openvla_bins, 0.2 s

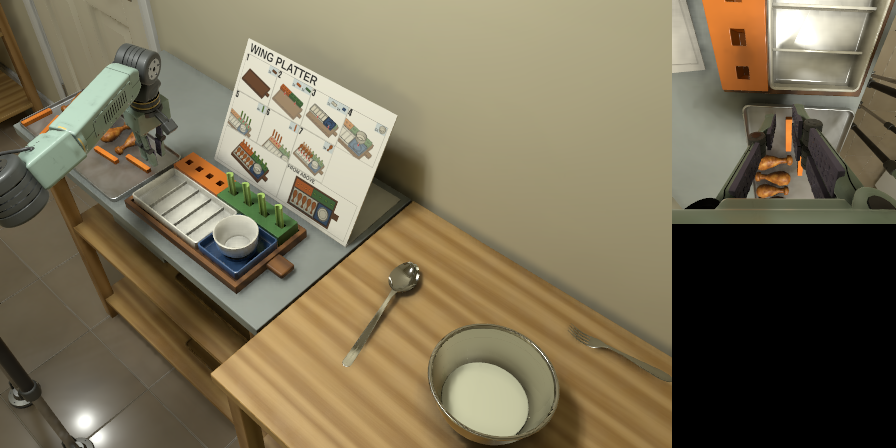R -411 -163 1449, -9 61 78, -64 57 -52, 20. Base. Camera 1035, 0 -68 -74

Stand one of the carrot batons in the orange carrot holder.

111 126 139 130 126 128 44 128 128 128
